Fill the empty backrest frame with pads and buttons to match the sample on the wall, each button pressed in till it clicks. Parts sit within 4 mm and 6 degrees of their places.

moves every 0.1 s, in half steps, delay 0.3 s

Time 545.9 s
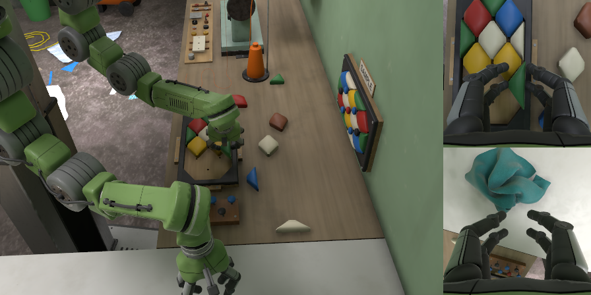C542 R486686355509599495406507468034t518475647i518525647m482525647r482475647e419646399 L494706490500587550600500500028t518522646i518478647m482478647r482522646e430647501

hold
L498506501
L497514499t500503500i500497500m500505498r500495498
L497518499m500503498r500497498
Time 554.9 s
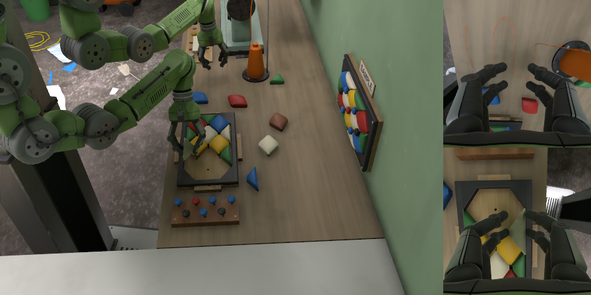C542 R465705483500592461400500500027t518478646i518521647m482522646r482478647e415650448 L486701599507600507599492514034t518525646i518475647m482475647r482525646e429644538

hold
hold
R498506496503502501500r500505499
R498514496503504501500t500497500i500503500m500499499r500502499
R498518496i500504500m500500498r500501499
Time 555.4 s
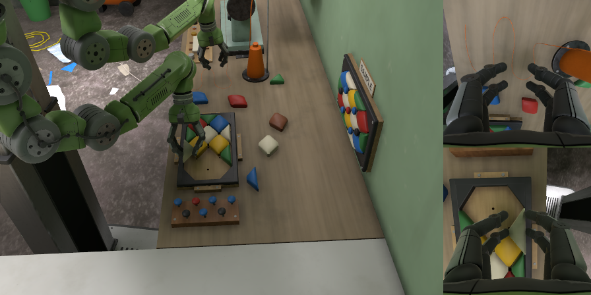C542 R465706483500592462400500500027t518478646i518521647m482522647r482478647e415651448 L486701599507600507599492514034t518525646i518475647m482475647r482525646e429644538

R497518499m500500498r500500499
R498512501m500500499r500499499
R498506501m500501500r500499500
Rr500499500
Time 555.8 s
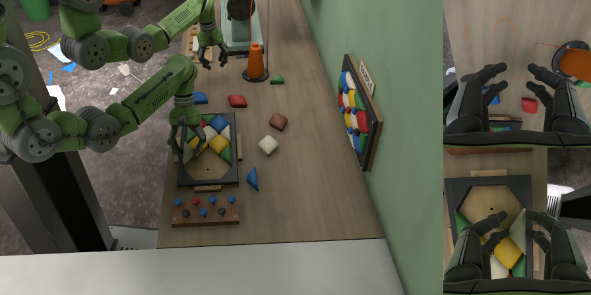C542 R465709483498593463400499502031t518476646i518523647m482523647r482478646e415653448 L486701599507600507599492514034t518525646i518475647m482475647r482525646e429644538

Rr500499501
Rm500501501r500499501
hold
Rr500499500
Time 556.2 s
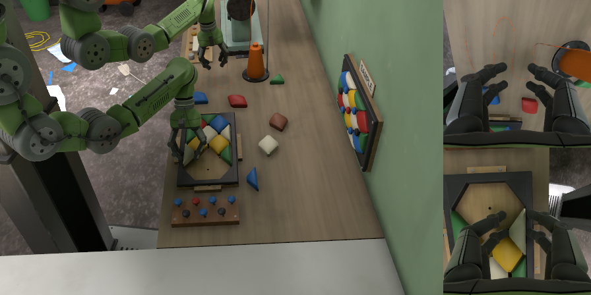C542 R465711483498593463400499502034t518475646i518525647m482524646r482476646e415654448 L486701599507600507599492514034t518525646i518475647m482475647r482525646e429644538

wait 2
R497484499 L503498483t500506500i500494500m500494500r500506500
R497468493 L510498467498502501500t500511500i500489500m500488500r500511500
R492460473504500498500 L518498446t500516500i500484500m500484500r500516500
R486460447508500499500 L527498427496504502500t500515500i500485500m500484500r500515500
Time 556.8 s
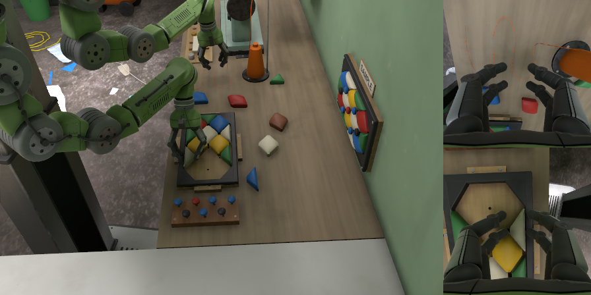C542 R465711483498593463400499502034t518475646i518525647m482525647r482475647e415654448 L487701599507600507599492514034t518525646i518475647m482475647r482525646e429644538

R479472417510500498500 L535500406496506502500i500489500
R476484397512500497500 L540500393495506502500
R475492389514500496500 L540500388495506502500m500498500
R476496390514500496500 L541500390495506502500
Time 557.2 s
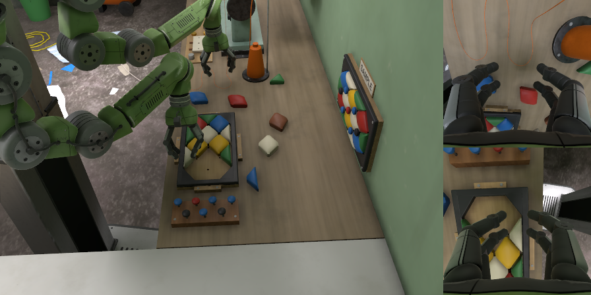C542 R463702475500594467400500502034t518475646i518525647m482525647r482475647e412652442 L492701586506600505599493511068t518542647i518459647m482458647r482541647e429645534

R474500391513498494500 L544502391495506502500r500501500
R474500391511498495500 L544502391492506501500
R473500389512500497500 L544500391492506501500
R473500389514500496500 L544500391494506501500
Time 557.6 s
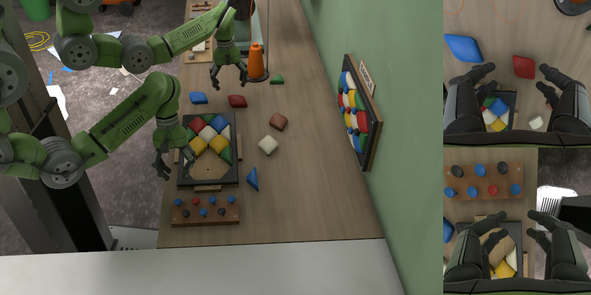C542 R458701452503598478400504501034t518475646i518525647m482525647r482475647e397656424 L501701561504600502600496507074t518545647i518455647m482455647r482544647e430646527

R473500389513500494500 L543500389494506501500
R475498393513500494500 L543502389494508501500
R478498409511500495500 L543502389494508501500
R481500427507500497500 L544500391492506501500
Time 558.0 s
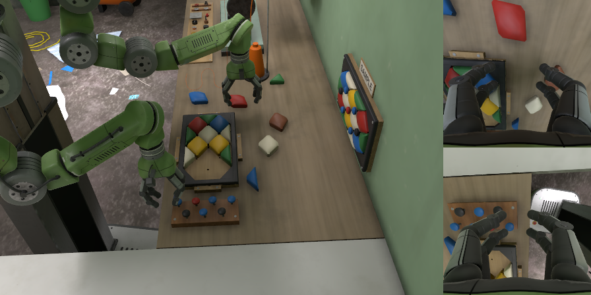C542 R453701428507599489400507501034t518475646i518525647m482525647r482475647e379658415 L511702537502600498600498503074t518545647i518455647m482455647r482545647e434646522

R487500451504500498500 L545502393492506501500
R492500471 L543506394494506501500
R496500486500500500500 L535510410495504498500
L526516434495504498500
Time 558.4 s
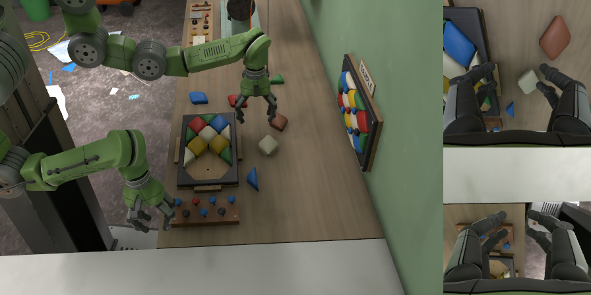C542 R449701410510600498400510502034t518475646i518525647m482525647r482475647e369658420 L521703512500600493600500498074t518545647i518455647m482455647r482545647e443646516

L514520463
L504520485
L499514498
hold
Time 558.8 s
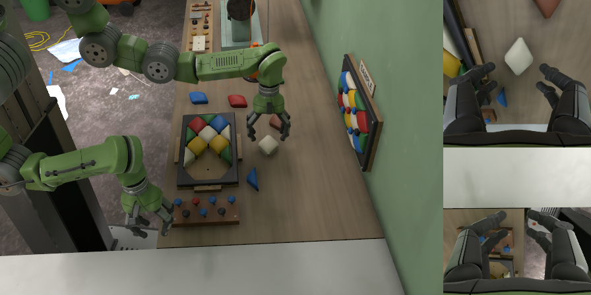C542 R448701408510600499400510502034t518475646i518525647m482525647r482475647e369657422 L528706494499600491600501494074t518545647i518455647m482455647r482545647e452644510

L501500502
hold
hold
hold
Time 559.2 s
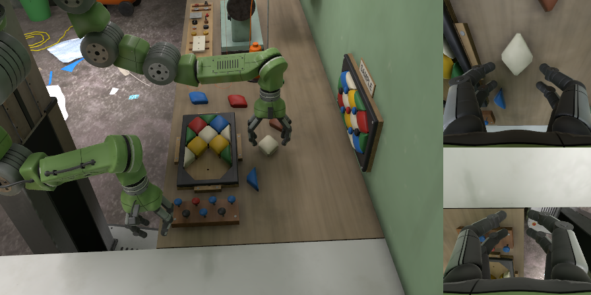C542 R448701408510600498400510502034t518475646i518525647m482525647r482475647e369657422 L529708493499599490600500494074t518545647i518455647m482455647r482545647e453645509

hold
hold
L496498502
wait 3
L498502501500502500500
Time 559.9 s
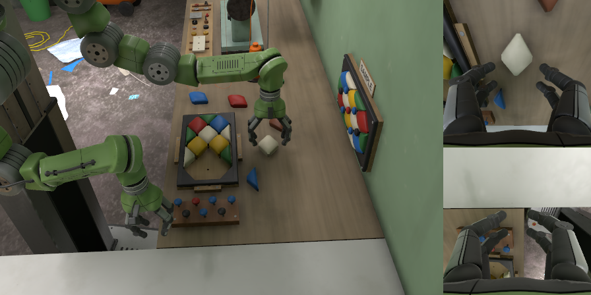C542 R448701408510600498400510502034t518475646i518525647m482525647r482475647e369657422 L529709493499599490600500494074t518545647i518455647m482455647r482545647e452646510

L496506502500504500500
L496512502500504500500
L496520502500504500500
L496528502
L499532503t500497500i500503500m500503500r500497500
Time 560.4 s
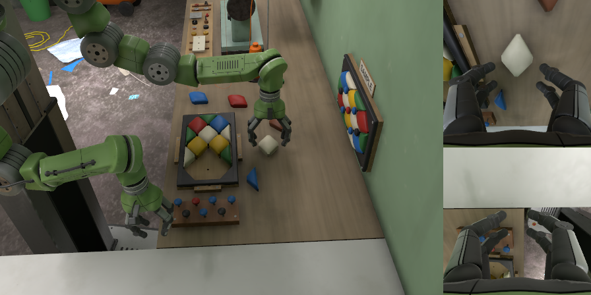C542 R448701408510600498400510502034t518475646i518525647m482525647r482475647e369657422 L529710494499599490600500492074t518545647i518455647m482455647r482545647e452646510

L498526501t500495500i500505500m500505500r500495500
L498516501t500495500
L498508501t500495500i500505500m500505500r500495500
Lt500499500i500501500m500501500r500499500
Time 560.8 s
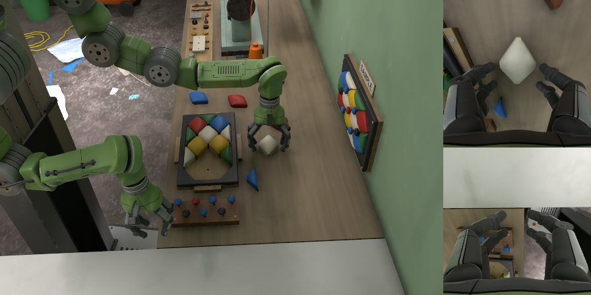C542 R448701408510600498400510502034t518475646i518525647m482525647r482475647e369657422 L528716494499599490600500491072t518544647i518456647m482456647r482544647e453647510

Lt500496499i500507499m500507499r500493499
L497498499t500494499i500509499m500509499r500491499
hold
Lt500493499i500509499m500506499r500494499
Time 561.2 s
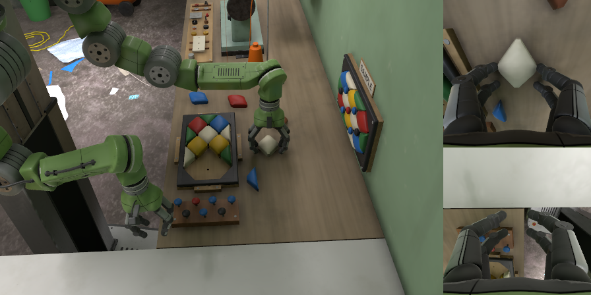C542 R448701408510600498400510502034t518475646i518525647m482525647r482475647e369657422 L528718494499599490600500491063t518539647i518460647m482461647r482539647e453648510

Lt500493500r500497500
L498488501t500495500i500507499m500500501r500500501
L498474501t500496500i500506500m500498501r500502501
Re502502499 L493452499i500505500m500497501r500503501e496482500
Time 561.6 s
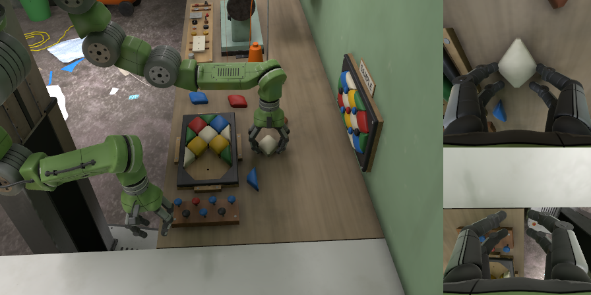C542 R448701408510600498400510502034t518475646i518525647m482525647r482475647e369657422 L528718494499599490600500491060t518538646i518462646m482470646r482530645e453648510

Re502504499 L483436497t500497500i500504500m500497500r500503500e485480500
L446438487500498500500m500497500r500503500
L407450478500496500500i500504500
L386470474499494503500m500498500r500502500
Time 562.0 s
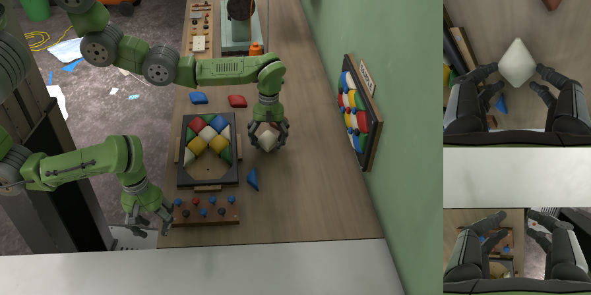C542 R449701408510600498400510502034t518475646i518525647m482525647r482475647e369657422 L527710494499599490600500491061t518538647i518461647m482468646r482532646e452646510

L378488471499494503500i500503500
L375500470501494502500i500505499m500501500r500499500
L380506472501494502500t500496499i500507499m500503500r500497500
L400512476500496504500t500495499i500509498m500504499r500496499
